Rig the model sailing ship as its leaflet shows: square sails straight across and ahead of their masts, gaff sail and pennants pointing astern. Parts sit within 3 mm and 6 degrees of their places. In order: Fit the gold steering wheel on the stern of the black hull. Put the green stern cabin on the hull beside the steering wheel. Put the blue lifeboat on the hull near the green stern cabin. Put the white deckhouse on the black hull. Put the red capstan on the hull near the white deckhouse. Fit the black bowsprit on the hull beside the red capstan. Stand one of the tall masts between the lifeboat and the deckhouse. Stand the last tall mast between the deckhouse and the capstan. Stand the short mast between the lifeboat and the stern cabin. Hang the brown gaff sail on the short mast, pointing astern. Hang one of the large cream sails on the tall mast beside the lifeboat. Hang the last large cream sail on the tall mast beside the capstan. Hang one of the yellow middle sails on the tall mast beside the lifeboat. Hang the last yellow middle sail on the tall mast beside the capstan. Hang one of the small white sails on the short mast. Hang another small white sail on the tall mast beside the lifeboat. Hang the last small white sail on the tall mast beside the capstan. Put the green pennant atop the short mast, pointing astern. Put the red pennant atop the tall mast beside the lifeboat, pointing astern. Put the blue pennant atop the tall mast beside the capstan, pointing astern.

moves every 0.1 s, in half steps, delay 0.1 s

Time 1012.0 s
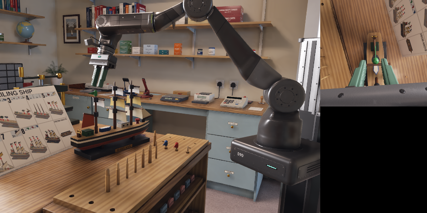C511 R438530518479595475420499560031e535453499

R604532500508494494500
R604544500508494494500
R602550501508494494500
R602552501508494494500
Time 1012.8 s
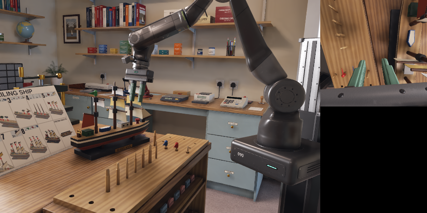C511 R479547519490598485415499553031e556437495

R602552501511494493500
R600552500511494493500
R596558499508496494500
R589564501510496495500
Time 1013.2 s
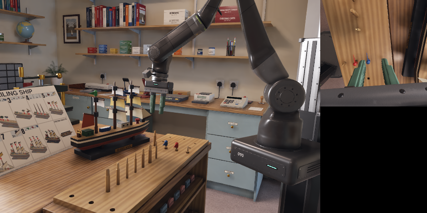C511 R501558519494599491413500549031e562433494

R577570502510494495500
R561570499507494496500
R540564499506496495500
R523554499505498497500
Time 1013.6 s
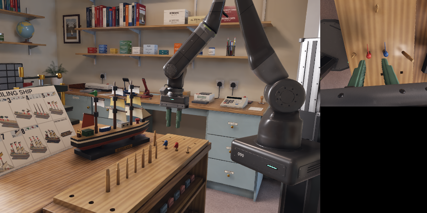C511 R517573519498600497411500546031e558435495

R513542500504498499500
R506528500502498499500
R502514499
hold
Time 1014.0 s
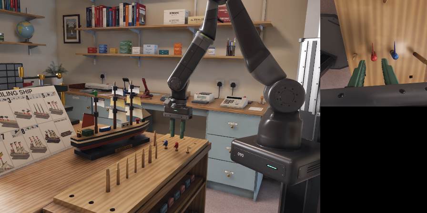C511 R520583519500600499410500545031e551440496

R502498499502500501500
hold
hold
hold
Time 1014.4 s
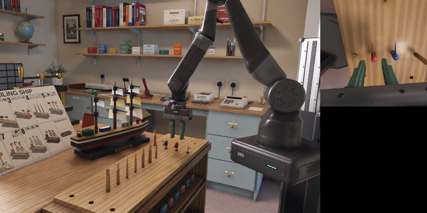C511 R520583519500600500410500544031e550440496

hold
R502516501
R502534501
R500538500
R500532500
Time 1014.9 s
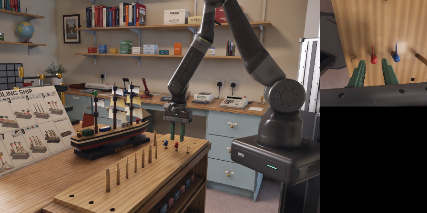C511 R520587520500600500410500544031e547443497

R502522499
R502510499
R502502499
hold
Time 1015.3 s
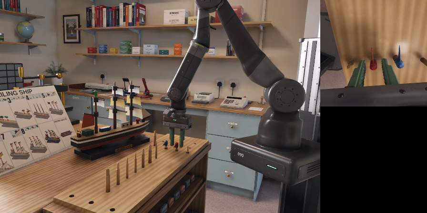C511 R520592520500600500410500544031e542446498

R502500501500500500476
hold
hold
R501498498
hold
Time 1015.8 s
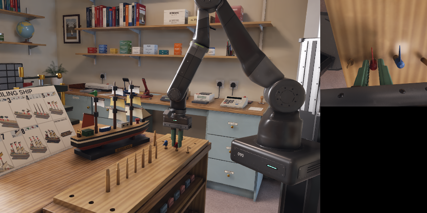C511 R520592520500600500410500544013e542446498

hold
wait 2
R501488498
R501478498
R501470498
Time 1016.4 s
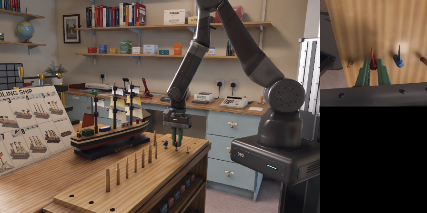C511 R520591520500600500410500544013e543446498

R501466498
R500454500500502500500
R498440501500504500500
R493424502500504500500
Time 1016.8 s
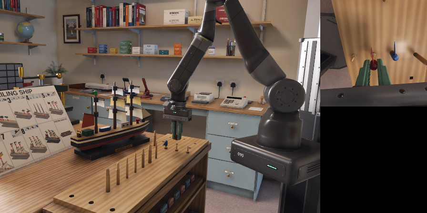C511 R520581520500600500411500546013e553439496

R484412504498506499500
R471404508498508499500
R455404512500508500500
R441412516500506500500
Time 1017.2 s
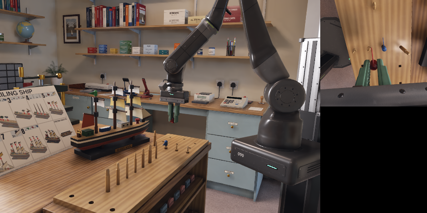C511 R515563521500600499413500550013e563432494

R428420518499506502500
R419430520498508501500
R415436521498508499500
R412440522500506500500
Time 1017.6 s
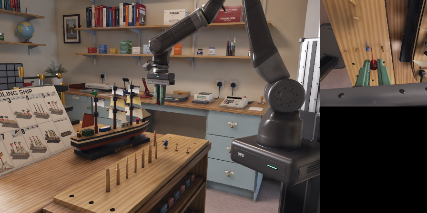C511 R499547525499600498416500554013e566431494

R412440524499506502500
R414440522499508502500
R414438522499508502500
R412438522499506502500
